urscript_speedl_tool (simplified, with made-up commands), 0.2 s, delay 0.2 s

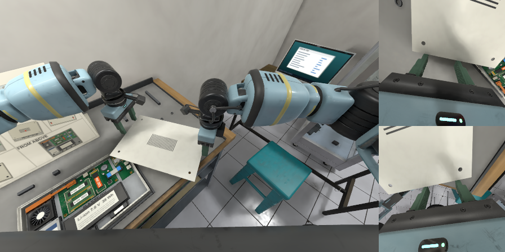R 65 411 258, 3 100 -1, 29 0 96, 64. L -246 406 350, -3 100 1, -28 0 -96, 65. Base. Head -1 50. Camera 475, 0 77 64, 100 0 0

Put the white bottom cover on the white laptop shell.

right: speedl(in_tool([-0.179, 0.001, 0.005, -0.04, -0.02, 0.21]), a=5)
right: rq_move(106)
left: speedl(in_tool([0.181, -0.062, 0.007, -0.01, -0.04, 0.22]), a=5)
left: rq_move(105)
set_base([0.000, 0.000, 0.00])
set_head([0.00, 0.00])
